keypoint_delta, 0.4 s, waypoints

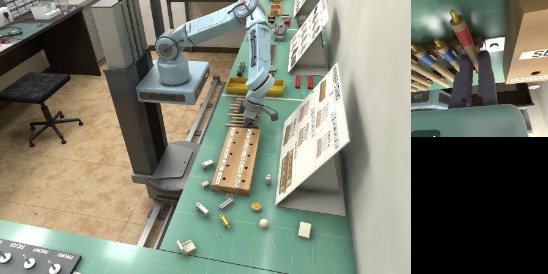R 102 721 987, -26 97 5, -19 0 -98, 8. Base. Camera 743, -4 61 79, 100 7 0

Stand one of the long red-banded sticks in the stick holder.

R483454479526506488528506504
